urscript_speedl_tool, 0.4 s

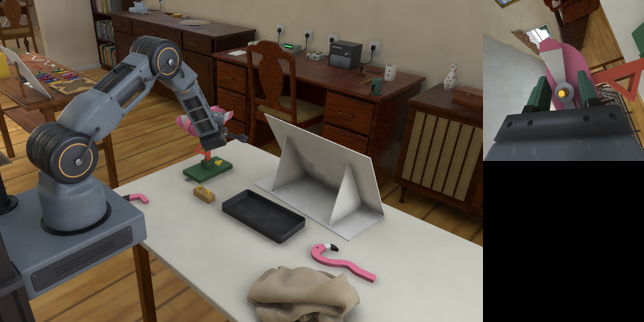R -83 557 1324, 0 14 99, -13 98 -13, 46. Base. Camera 1556, 0 47 88, 100 -1 0

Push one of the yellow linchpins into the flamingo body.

speedl(in_tool([0.027, 0.007, -0.099, -0.03, -0.04, -0.13]), a=5)
rq_move(129)
set_base([0.000, 0.000, 0.000])
